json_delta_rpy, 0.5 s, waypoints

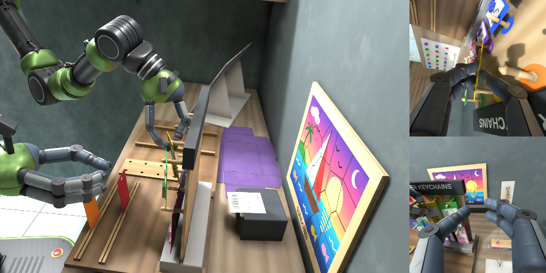R 482 -460 320, 100 -3 -8, -3 -100 0, 22, tips 0 -20 145, 12 19 147, -12 19 146. L 598 -285 266, 15 -48 -86, 99 13 10, 0, tips 0 8 145, 12 -7 147, -12 -7 147. Base. Camera 565 -845 614, 16 85 -50, 99 -13 9

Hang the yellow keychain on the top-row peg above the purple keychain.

{"right": {"position": {"x": -0.5, "y": 0.0, "z": 0.2}, "thumb": {"thumb_x": 0.0, "thumb_y": 0.4, "thumb_z": 0.1}, "index": {"index_x": 0.0, "index_y": 0.3, "index_z": 0.1}, "middle": {"middle_x": 0.0, "middle_y": 0.3, "middle_z": 0.1}}, "left": {"position": {"x": 5.6, "y": -1.3, "z": 0.5}, "rotation": {"roll": 0.5, "pitch": -3.0, "yaw": 4.3}, "thumb": {"thumb_x": 0.0, "thumb_y": -6.3, "thumb_z": -2.8}, "index": {"index_x": 0.0, "index_y": 4.8, "index_z": -1.9}, "middle": {"middle_x": 0.0, "middle_y": 4.8, "middle_z": -1.8}}}
